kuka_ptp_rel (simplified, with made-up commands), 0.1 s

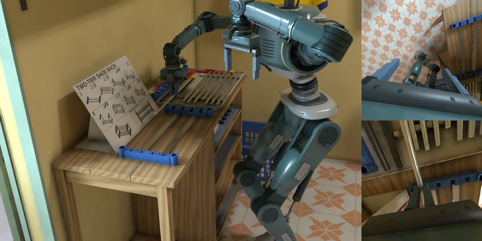R joints 81 56 -96 104 82 -78 -11, 445 -272 82, 0 0 -100, -86 51 0, 11. L joints 144 70 -112 127 -58 103 -94, 300 280 352, -1 0 -100, 48 -88 0, 110. Torso joints 381. Base. Camera 694 1524 784, -14 -90 -42, -98 17 -5

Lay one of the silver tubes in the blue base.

R: PTP_REL {A1 -0.33, A2 -3.81, A3 0.54, A4 -2.46, A5 0.04, A6 -0.40, A7 1.33}
R: GRIP(0.0)
